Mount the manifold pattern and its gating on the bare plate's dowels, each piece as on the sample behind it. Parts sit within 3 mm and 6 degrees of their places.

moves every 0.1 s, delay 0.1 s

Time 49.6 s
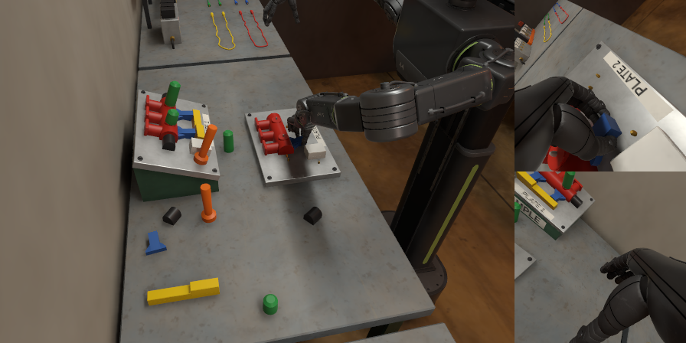C544 R521620546500600500401500484081t513490603i518589604m503590605r489590602l476588586e593601603 L535680470500600500517500402021t512477604i520444605m505444605r491464547l482465542e561599387

L502489499t500503500i500497500m500497500
L502481498r500501502l500501501
L502472488500497500500t501508500i500493500m500493500r500502505l500502504e509482488
L502469474500493500500t501509500i500491500m500491500r500500504l500501503e518476476
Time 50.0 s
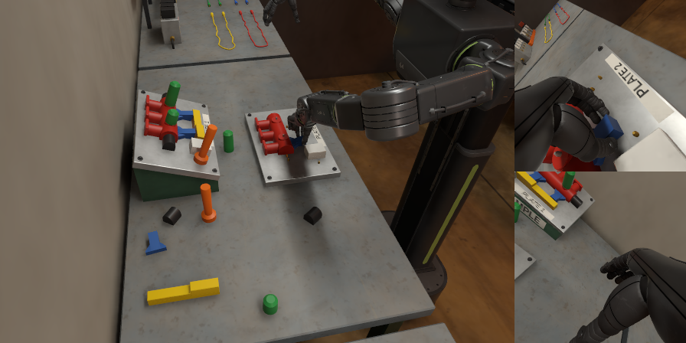C544 R521620546500600500401500484081t513490603i518589604m503590605r489590602l476588586e593601603 L535677470500600500517500402026t512480604i520441605m505441605r491464547l482465543e561598386

L502472455500488500500r500500502l501501505e529478463
L503479441500485500500r500500502e539484454
L503488431500483500500t500502500l501501503
L503495427500481499500e552507450
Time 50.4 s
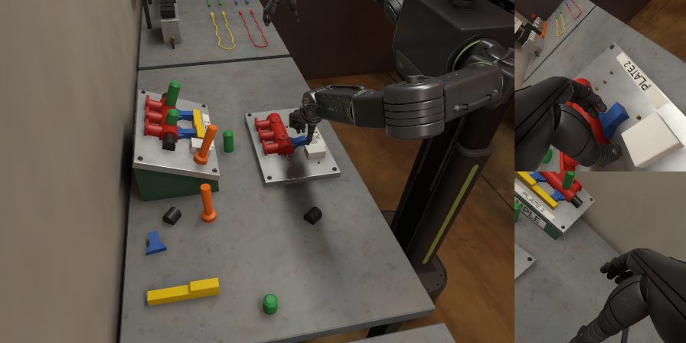C544 R521620546500600500401500484081t513490603i518589604m503590605r489590602l476588586e593601603 L535668458499600500528500404043t513488604i520432605m505432605r491465552l482467548e569591376

L503500426500481499500r500500502l500500501
L504504425500480499500l500500501
L503506425500481500500m501500500r500500502e560519463
L503509425500481500500
